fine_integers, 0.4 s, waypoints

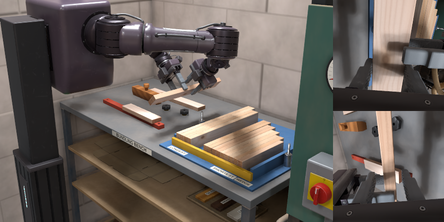R 531 -8 177, -6 70 -71, 6 -71 -71, 43. L 496 11 161, 5 -71 -70, 6 -70 71, 49. Base. Camera -490 -1245 685, 55 76 -36, 81 -59 -1
53097,-842,17723,-23570,-963,459,4265,49611,1112,16149,23512,945,357,4935,0,0,0

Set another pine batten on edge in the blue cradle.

53054,-563,17323,-23652,-980,358,4265,49630,1136,16239,23516,933,366,3954,-1,0,1
